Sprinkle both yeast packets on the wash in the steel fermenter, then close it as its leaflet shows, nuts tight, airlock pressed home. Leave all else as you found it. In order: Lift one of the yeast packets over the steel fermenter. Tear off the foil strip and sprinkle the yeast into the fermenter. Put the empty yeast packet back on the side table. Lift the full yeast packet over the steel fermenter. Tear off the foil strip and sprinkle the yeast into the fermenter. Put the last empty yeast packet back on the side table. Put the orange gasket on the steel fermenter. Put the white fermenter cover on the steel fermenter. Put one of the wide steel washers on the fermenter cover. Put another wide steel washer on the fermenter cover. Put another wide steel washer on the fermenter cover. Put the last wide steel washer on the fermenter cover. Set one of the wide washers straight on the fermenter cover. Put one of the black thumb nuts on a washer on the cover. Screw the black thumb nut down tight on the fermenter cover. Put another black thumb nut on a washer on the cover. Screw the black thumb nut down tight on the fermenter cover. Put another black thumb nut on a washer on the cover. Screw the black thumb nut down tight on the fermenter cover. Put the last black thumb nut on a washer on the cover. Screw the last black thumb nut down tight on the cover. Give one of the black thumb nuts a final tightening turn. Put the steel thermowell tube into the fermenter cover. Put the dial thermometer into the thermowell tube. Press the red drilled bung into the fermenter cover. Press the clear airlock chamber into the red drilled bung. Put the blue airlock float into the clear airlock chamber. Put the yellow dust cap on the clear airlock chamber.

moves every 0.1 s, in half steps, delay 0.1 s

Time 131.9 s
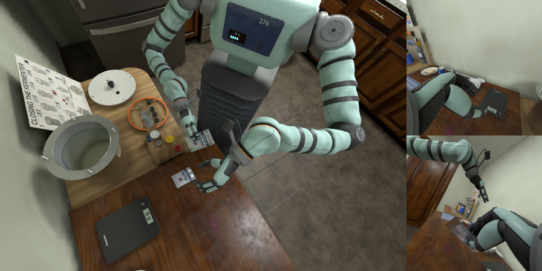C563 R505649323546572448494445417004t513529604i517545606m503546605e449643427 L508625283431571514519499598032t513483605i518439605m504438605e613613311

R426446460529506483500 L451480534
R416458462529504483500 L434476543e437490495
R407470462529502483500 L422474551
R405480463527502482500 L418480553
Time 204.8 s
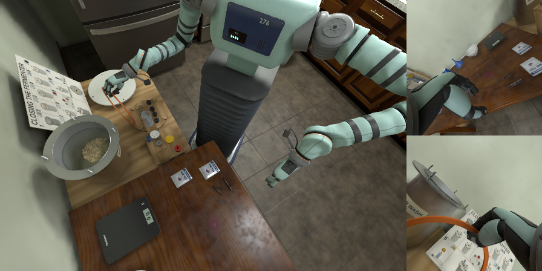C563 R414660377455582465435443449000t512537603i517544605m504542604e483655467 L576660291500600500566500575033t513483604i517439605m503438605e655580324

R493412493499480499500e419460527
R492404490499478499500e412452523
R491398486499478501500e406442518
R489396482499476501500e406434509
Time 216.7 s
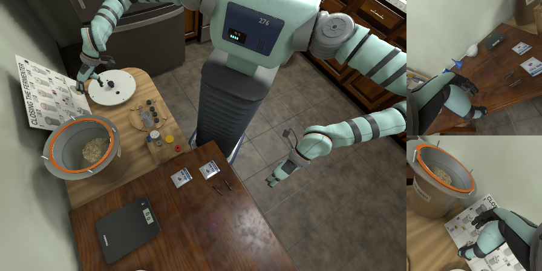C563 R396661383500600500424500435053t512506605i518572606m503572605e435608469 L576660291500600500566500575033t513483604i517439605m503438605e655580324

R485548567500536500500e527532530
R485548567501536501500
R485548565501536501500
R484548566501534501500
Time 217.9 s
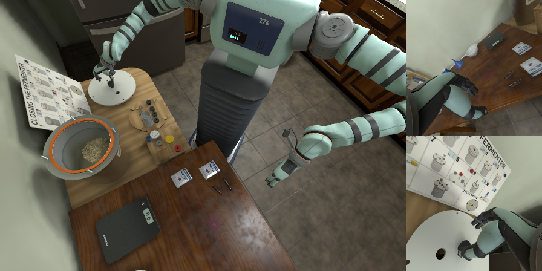C563 R385695426500600500401500510053t512506605i518572606m503572605e452628480 L576660291500600500566500575033t513483604i517439605m503438605e655580324

R491524537500520500500
R496516526501514501500
R499506513
hold
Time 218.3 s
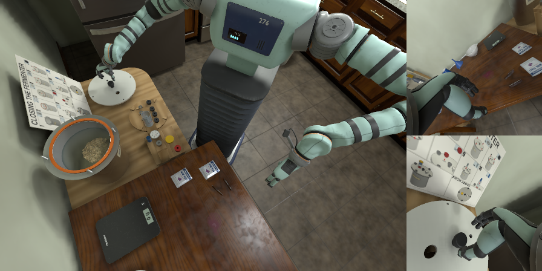C563 R384699432500600500402500521053t512506605i518572606m503572605e454630479 L576660291500600500566500575033t513483604i517439605m503438605e655580324

hold
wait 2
R499512501
R499528501
R499534501
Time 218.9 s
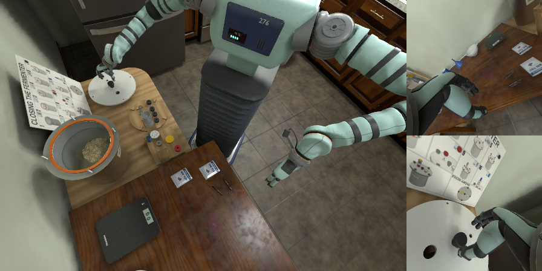C563 R384701432500600501402500521053t512506605i518572606m503572605e454631479 L576660291500600500566500575033t513483604i517439605m503438605e655580324

R500534503
R501530501
R501524501
R501512501
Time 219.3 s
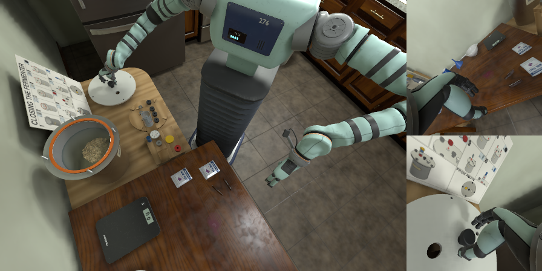C563 R383709432500600501402500521053t512506605i518572606m503572605e455635475 L576660291500600500566500575033t513483604i517439605m503438605e655580324

hold
hold
Rt500503500i500498500m500497500
Rt500509500i500493500m500492500
Rt500512500i500489500m500488500
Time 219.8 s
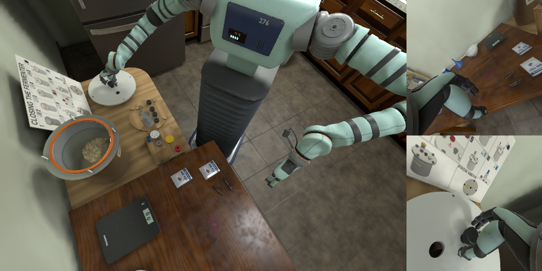C563 R383711432500600501402500521051t513507605i518571606m503571605e455635475 L576660291500600500566500575033t513483604i517439605m503438605e655580324

Rt500511500i500489500m500488500
Rt500510500i500492500m500493500
Rt501508498i500493498m500498499
Rt502520494i499486496m500494498
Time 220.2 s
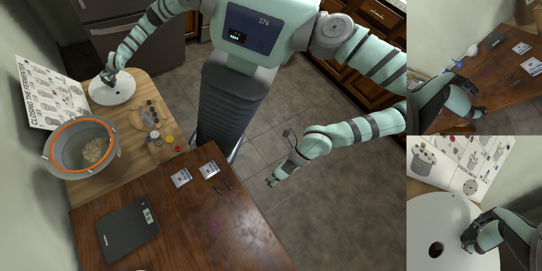C563 R383711432500600501402500521027t513520604i518559605m503560605e455635475 L576660291500600500566500575033t513483604i517439605m503438605e655580324

Rt504533486i499478492m500489496
R501492501t503527490i499483494m500491497
R501478501t502526491i499482495m501489497e493486510
R500460500t502527490i499481494
R501444496t503531487i499478492m501487496
R504432487499498499500t504534485i500477491m501486495
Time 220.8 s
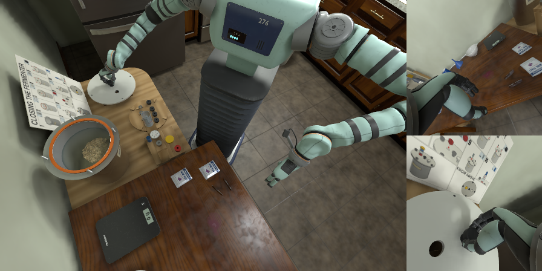C563 R383707432500600500402500521025t513521604i517558605m503559605e454633477 L576660291500600500566500575033t513483604i517439605m503438605e655580324

R507418468500492500500
R512414451500488500500t503532486i500478492m501487495
R512410441500488500500t502530488i497481493m500488496e476474497
R512408436500488500500t503528489i496483494m500489496e471474490
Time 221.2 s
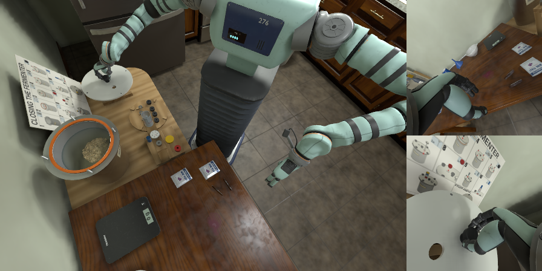C563 R385689424500600500401500515024t512521604i520557605m504559605e451626479 L576660291500600500566500575033t513483604i517439605m503438605e655580324

R512408436500486500500t504526491i497485495m500490496e469474483
R512408436500486500500t504524491i499485495e469474480
R512406436500486500500t503523493i499486496m500491497e466474475
R512408436500486500500t502522493e464474471
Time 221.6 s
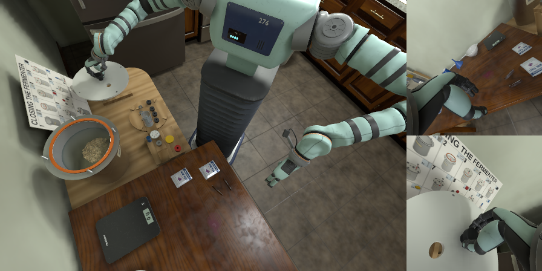C563 R387673412500600500400500506025t513521604i518557605m503559605e446622476 L576660291500600500566500575033t513483604i517439605m503438605e655580324

R512408436500486500500t502523492e464472465
R512406436500488500500e462470461
R515410433499488501500t501522493e464470454
R515416430500490500500t502524492i500484495e463470445
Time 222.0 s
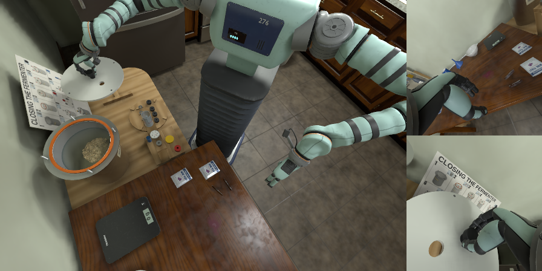C563 R389652396500600501400500495025t513521604i517558605m503559605e436615466 L576660291500600500566500575033t513483604i517439605m503438605e655580324

R517424421500496500500m501490496
R517438413500504500500
R518452406500510500500
R520466400499514501500t501524492
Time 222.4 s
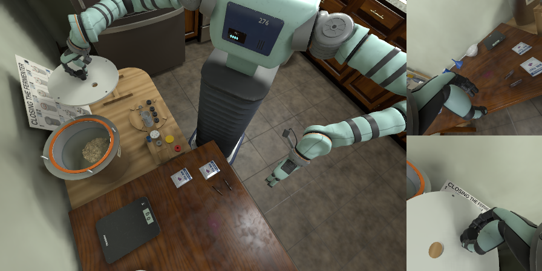C563 R392639380500600501400500493025t513521604i519558605m503559605e430611453 L576660291500600500566500575033t513483604i517439605m503438605e655580324

R521476395499520501500
R520484394499522501500e507512369
R518490396499522501500
R518496396499524501500
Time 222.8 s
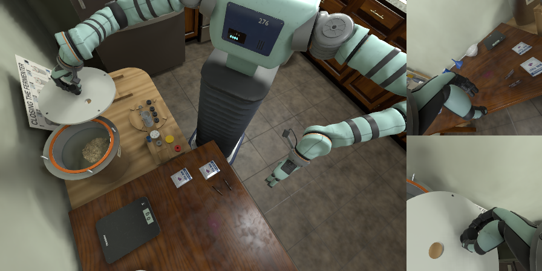C563 R396635354500600502400499510025t513520604i519557605m503559605e429612420 L576660291500600500566500575033t513483604i517439605m503438605e655580324

R517504394499526501500
R516510396500526503500
R515512403500526503500
R511514413499524501500
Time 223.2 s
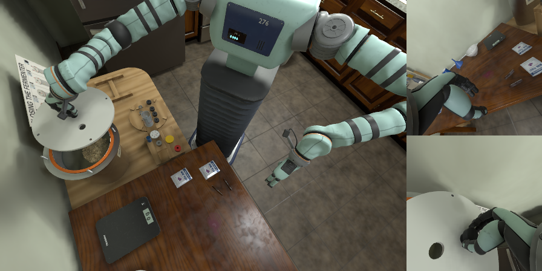C563 R399637334499600503404499527025t512520604i519557605m503559605e436609398 L576660291500600500566500575033t513483604i517439605m503438605e655580324

R509516436497518500500
R506516460497510503500
R503518481497504503500
R500520497
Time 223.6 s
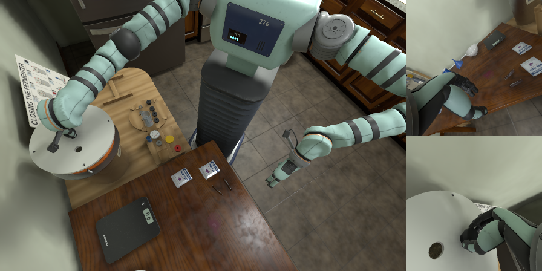C563 R400641318499600504408498540025t512520604i519557605m503559605e448600378 L576660291500600500566500575033t513483604i517439605m503438605e655580324

R500512506 L499496504
R500502506
hold
hold
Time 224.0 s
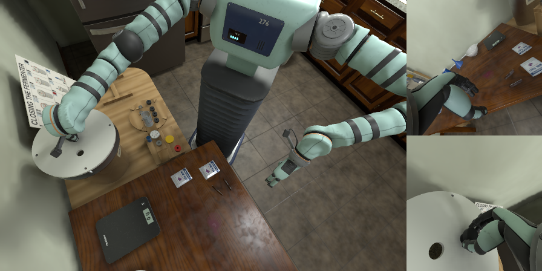C563 R400645317499600503409498541025t512520604i519557605m503559605e450601377 L576660291500600500566500575033t513483604i517439605m503438605e655580324

hold
hold
hold
Rt503524492i498485495m501491497
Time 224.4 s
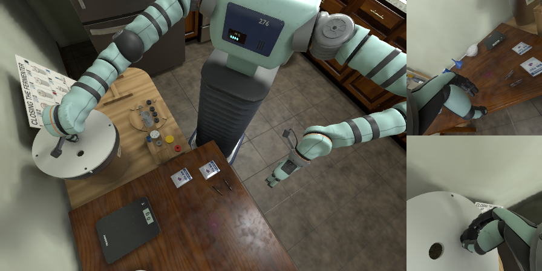C563 R400645317499600503409498540025t512520604i519557605m503559605e450601377 L576660291500600500566500575033t513483604i517439605m503438605e655580324

hold
R503494508
hold
hold
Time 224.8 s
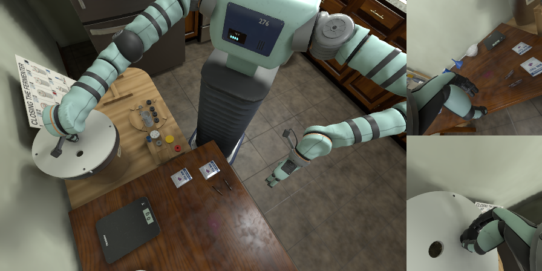C563 R400645318499600503409498540025t513520604i517558605m504559605e450601378 L576660291500600500566500575033t513483604i517439605m503438605e655580324

hold
Rt502525491i499484495m500490496
hold
hold
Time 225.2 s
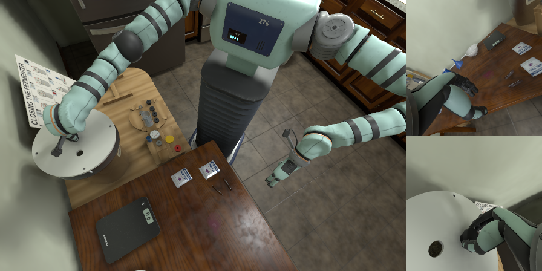C563 R400645317499600503409498540025t513520604i517558605m503559605e450601378 L576660291500600500566500575033t513483604i517439605m503438605e655580324

R502494504504500498500
R501496501505498497500
R503498503
R502500504
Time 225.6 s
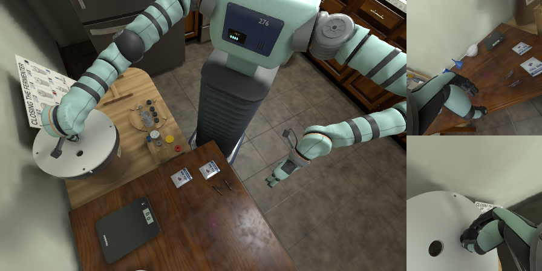C563 R400645317500600505408498540025t513520604i517558605m503559605e451600376 L576660291500600500566500575033t513483604i517439605m503438605e655580324

R502502507
R503502505
R502498504500498500500
hold
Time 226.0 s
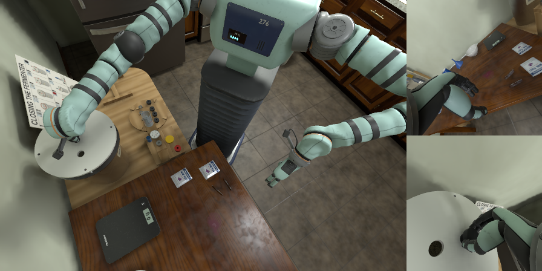C563 R400647317500600505408498540025t513520604i517558605m503559605e452600375 L576660291500600500566500575033t513483604i517439605m503438605e655580324

R503494505500500500500
R505494507500502500500
R503496505499502499500t501526490
R500498506
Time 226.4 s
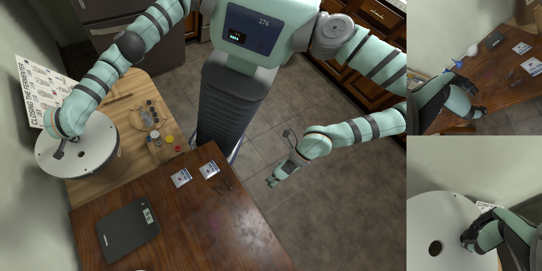C563 R400647317500600505408498540025t513520604i517558605m503559605e452600375 L576660291500600500566500575033t513483604i517439605m503438605e655580324

R500498506499498499500
R500498506497498497500
R502498507i500483494m501490496
R505498507500502500500t501527490
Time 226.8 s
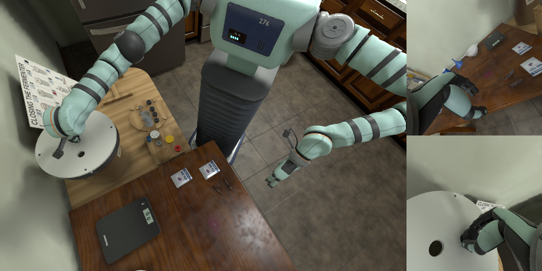C563 R400647317502600503408500539025t513520604i517558605m503559605e451601376 L576660291500600500566500575033t513483604i517439605m503438605e655580324

R503498505i500482494
hold
R502494504
hold
